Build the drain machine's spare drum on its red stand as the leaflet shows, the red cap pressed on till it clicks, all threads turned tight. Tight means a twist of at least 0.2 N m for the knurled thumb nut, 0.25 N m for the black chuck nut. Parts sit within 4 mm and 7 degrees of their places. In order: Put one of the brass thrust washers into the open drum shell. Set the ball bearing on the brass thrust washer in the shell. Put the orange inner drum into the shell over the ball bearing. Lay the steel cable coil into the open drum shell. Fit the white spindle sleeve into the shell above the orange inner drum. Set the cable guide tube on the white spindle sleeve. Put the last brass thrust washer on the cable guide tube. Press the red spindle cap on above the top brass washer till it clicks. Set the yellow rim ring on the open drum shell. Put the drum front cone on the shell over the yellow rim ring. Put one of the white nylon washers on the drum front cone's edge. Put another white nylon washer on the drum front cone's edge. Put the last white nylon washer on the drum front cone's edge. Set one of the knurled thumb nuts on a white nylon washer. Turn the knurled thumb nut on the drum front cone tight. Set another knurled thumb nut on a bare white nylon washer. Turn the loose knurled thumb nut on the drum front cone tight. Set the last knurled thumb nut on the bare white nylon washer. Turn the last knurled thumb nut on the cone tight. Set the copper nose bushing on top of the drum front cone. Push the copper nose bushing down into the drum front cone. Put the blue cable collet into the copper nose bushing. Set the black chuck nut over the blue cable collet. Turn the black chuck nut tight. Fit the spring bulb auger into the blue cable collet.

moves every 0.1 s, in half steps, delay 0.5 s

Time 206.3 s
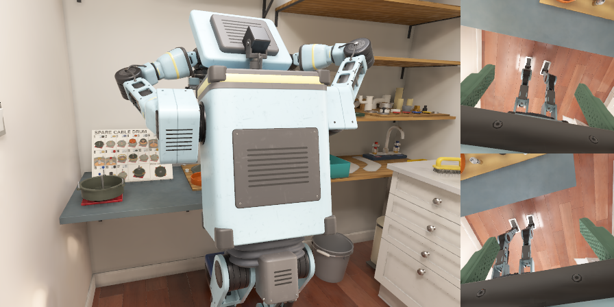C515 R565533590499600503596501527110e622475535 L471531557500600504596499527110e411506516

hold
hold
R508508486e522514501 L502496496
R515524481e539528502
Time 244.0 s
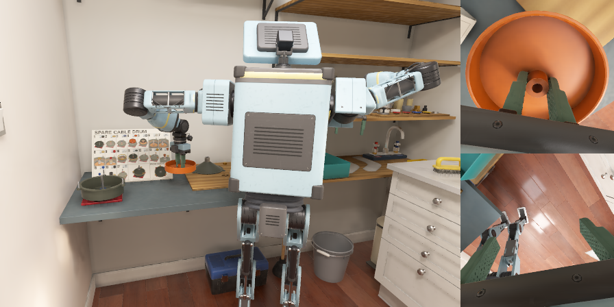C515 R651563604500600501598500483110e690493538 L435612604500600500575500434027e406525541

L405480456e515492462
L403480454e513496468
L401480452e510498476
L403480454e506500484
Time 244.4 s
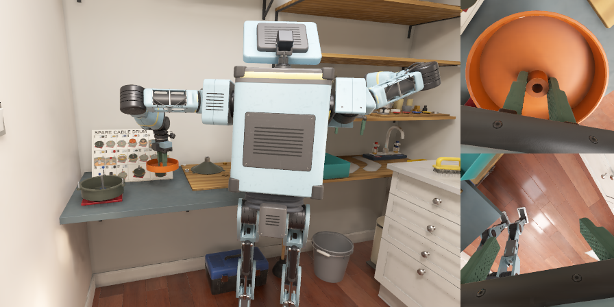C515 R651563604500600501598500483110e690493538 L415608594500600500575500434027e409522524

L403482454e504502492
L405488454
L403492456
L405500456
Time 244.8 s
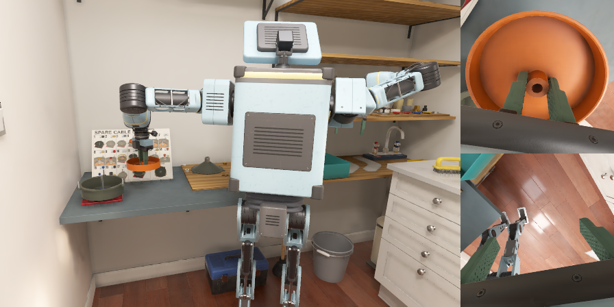C515 R651563604500600501598500483110e690493538 L394604584500600500575500434027e413520515

L419516462
L437528469
L464530485
L484528494
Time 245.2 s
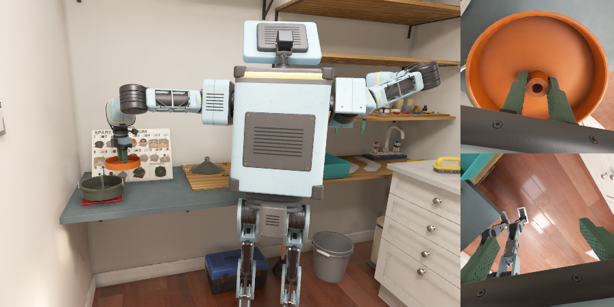C515 R651564603500600500598500483110e690493539 L373600574500600500575500434027e413521513

L496516498
hold
L502500500
hold
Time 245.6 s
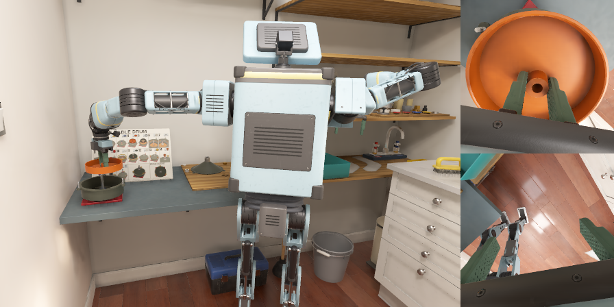C515 R651563604500600501598500483110e690493538 L355603566501600500575500434027e411524518

hold
L502504502
L502508502
L502510500
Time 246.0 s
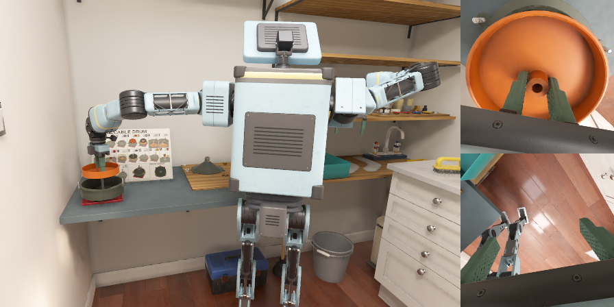C515 R651563604500600501598500483110e690493538 L353607565500600500575500434027e410526520

L500510500
L500510500
L500510500
hold
hold
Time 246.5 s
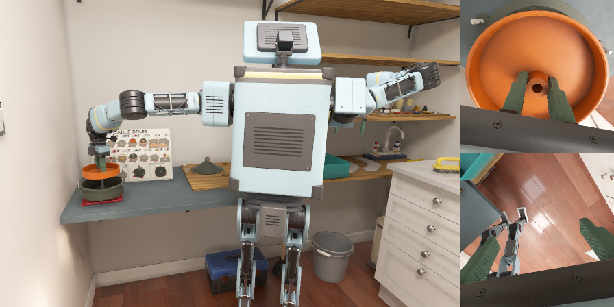C515 R651563604500600501598500483110e690493538 L354608565500600500575500434027e410527520

hold
L502512500
L502526502
L502542502
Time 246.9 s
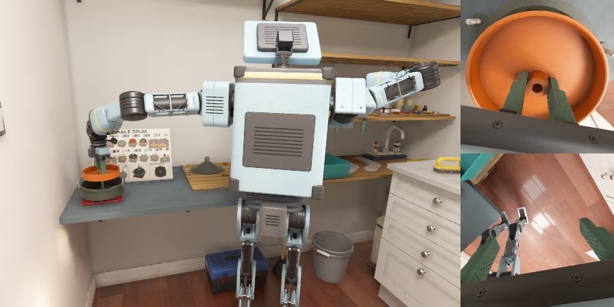C515 R651563604500600501598500483110e690493538 L354611565500600500575500434027e410528521

L502552500
L502552500
L502544500
L502532500
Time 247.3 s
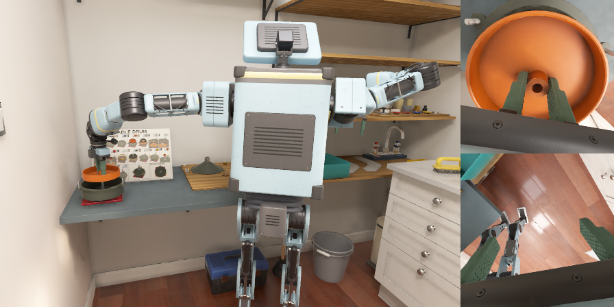C515 R651563604500600501598500483110e690493538 L354612565500600500575500434027e410528521

L502522502
L502510500
hold
hold
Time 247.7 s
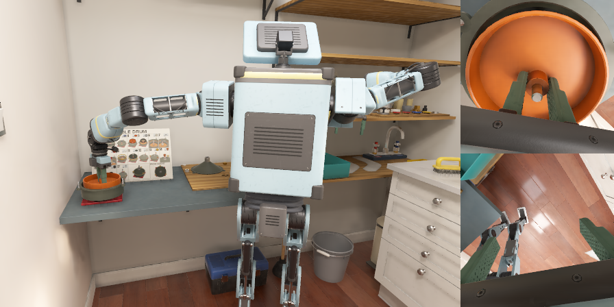C515 R651563604500600501598500483110e690493538 L354622565500600500575500434027e409533524

hold
L502500500500500500511
hold
hold
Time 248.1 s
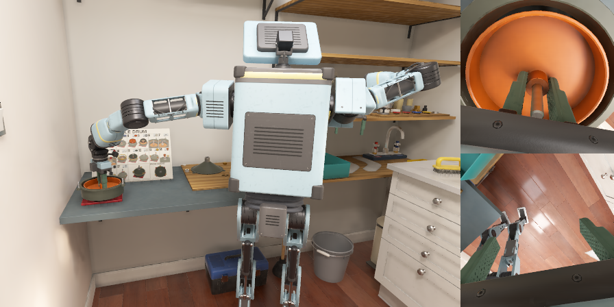C515 R651563604500600501598500483110e690493538 L354627565500600500575500434027e409535526

hold
L498498500
L498482500
L500462500
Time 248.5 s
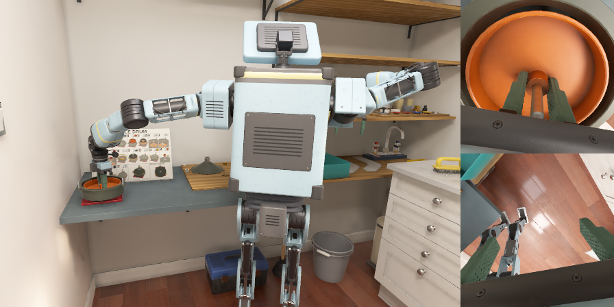C515 R651563604500600501598500483110e690493538 L354627565500600500575500434030e409536526

L502438500
L504420504500500500528e505466472
L520414520e507464472
L541422541
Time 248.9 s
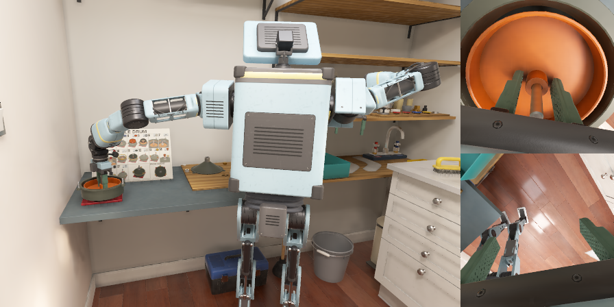C515 R651563604500600501598500483110e690493538 L354627565500600500575500434038e409536526

L561444561
L574468573
L580486576
L582494578
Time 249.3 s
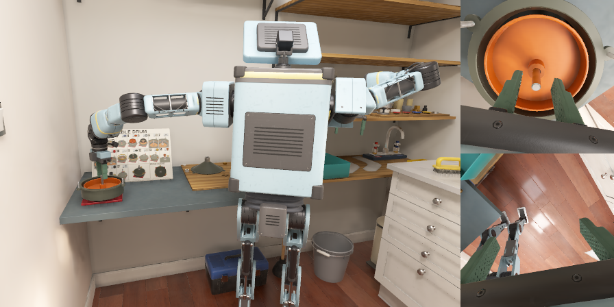C515 R651563604500600501598500483110e690493538 L354612566500600500575500434048e410529522

L580500578e491502528
L580504578
L580506578
L580506576
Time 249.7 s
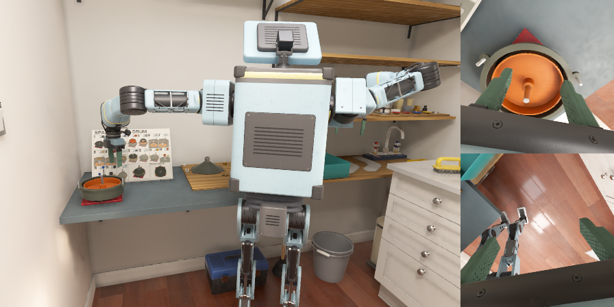C515 R651563604500600501598500483110e690493538 L368602579499600500575500434066e411522519

L580504578
L580504578
L582506578e491516568
L580506576
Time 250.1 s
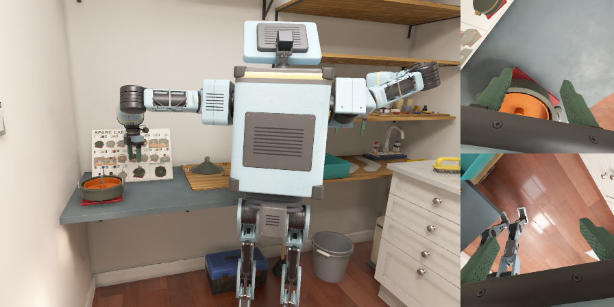C515 R651563604500600501598500483110e690493538 L385602596499600500575500434066e409522525

L578506576
L580506578
L580506578
L578506576
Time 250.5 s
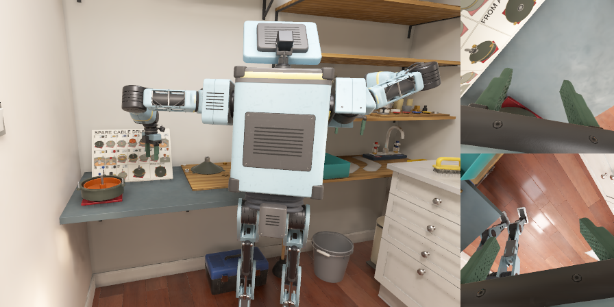C515 R651563604500600501598500483110e690493538 L403603613499600500575500434066e406522538

L578506576
L580504576
L580504576
L580506578e540508593
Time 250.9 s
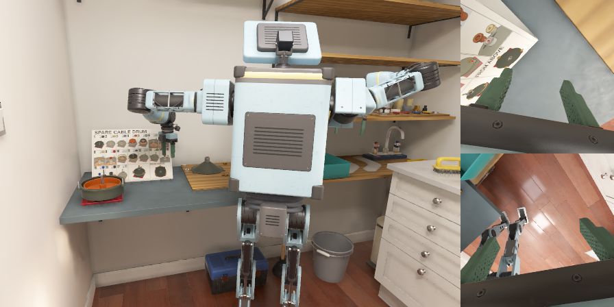C515 R651563604500600501598500483110e690493538 L420604630500600500575500434066e406525555

L578506578
L578504580
L580508576
L580508578
